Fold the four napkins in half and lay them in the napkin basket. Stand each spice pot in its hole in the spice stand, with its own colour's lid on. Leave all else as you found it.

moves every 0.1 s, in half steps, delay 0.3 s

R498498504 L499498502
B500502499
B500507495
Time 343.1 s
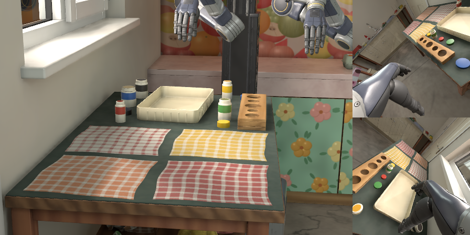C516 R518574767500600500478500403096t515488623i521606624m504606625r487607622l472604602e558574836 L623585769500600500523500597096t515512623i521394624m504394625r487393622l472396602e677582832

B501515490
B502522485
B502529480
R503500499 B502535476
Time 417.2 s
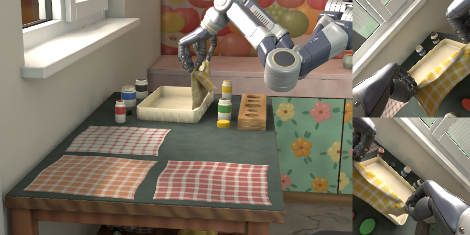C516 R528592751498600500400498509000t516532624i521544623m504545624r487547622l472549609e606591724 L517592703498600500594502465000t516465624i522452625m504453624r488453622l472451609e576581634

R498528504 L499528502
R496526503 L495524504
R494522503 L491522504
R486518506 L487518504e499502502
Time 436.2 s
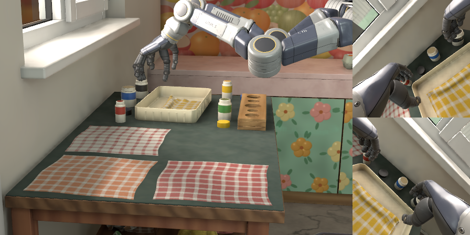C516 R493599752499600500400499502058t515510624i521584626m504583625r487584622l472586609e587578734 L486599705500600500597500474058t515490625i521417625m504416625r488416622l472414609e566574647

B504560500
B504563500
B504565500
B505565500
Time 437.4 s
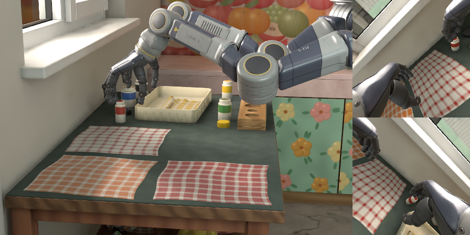C516 R478599677499600500400499502058t515510624i521584626m504583625r487584622l472586609e572579660 L471600630500600500597500474058t515490625i521417625m504416625r488416622l472414609e551574574

B500506500
hold
hold
hold
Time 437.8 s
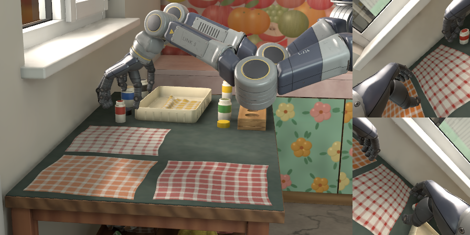C516 R476599668499600500400499502058t515510624i521584626m504583625r487584622l472586609e570579649 L469600620500600500597500474058t515490625i521417625m504416625r488416622l472414609e548573562

hold
R496508500 L496508500
R490518506 L488516505
R486528510 L484526510
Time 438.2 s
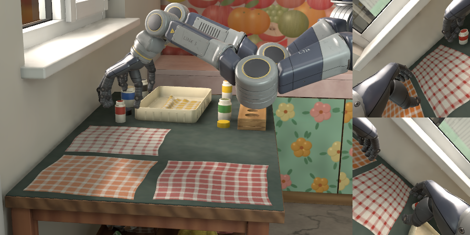C516 R476599668499600500400499502058t515510624i521584626m504583625r487584622l472586609e570579648 L469600621500600500597500474058t515490625i521417625m504416625r488416622l472414609e549573562

R482534509 L482534509
R481538506 L481536506
R484538505 L481536506
R488538505 L486538506
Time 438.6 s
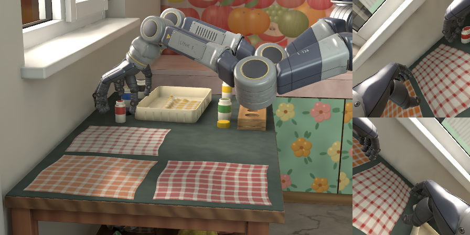C516 R473604669499600500400499502058t515510624i521584626m504583625r487584622l472586609e569579650 L466604622500600500597500474058t515490625i521417625m504416625r488416622l472414609e548574564

R490540506500502500500 L489538503
R492540503 L494538503
R496538503 L496538503
R499540502 L499540502
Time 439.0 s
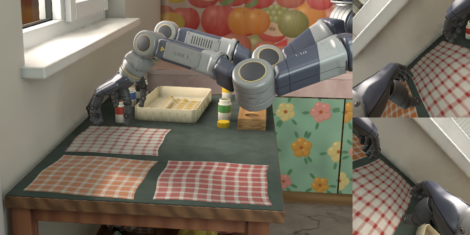C516 R469613670500600500400500502058t515510624i521584626m504583625r487584622l472586609e568581654 L462613623500600500597500474058t515490625i521417625m504416625r488416622l472414609e548576568

R502540501 L502538501
R504534502 L503536499
R504528502 L503528499
R503522499 L503520499
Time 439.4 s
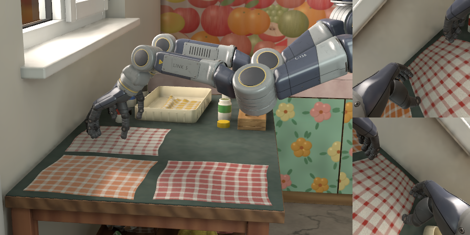C516 R468622671500600500400500503058t515510624i521584626m504583625r487584622l472586609e569583656 L461622623500600500597500474058t515490625i521417625m504416625r488416622l472414609e549579570

R503514499 L502514501
R502506501
L504500500
hold
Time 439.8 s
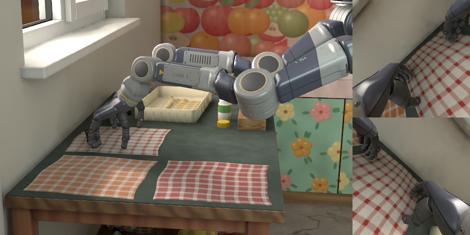C516 R468628671500600500400500503058t515510624i521584626m504583625r487584622l472586609e570586657 L461628623500600500597500474058t515490625i521417625m504416625r488416622l472414609e550582571

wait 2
L502498501
R504500500
R504502500 L502500501
R502504501 L503504499
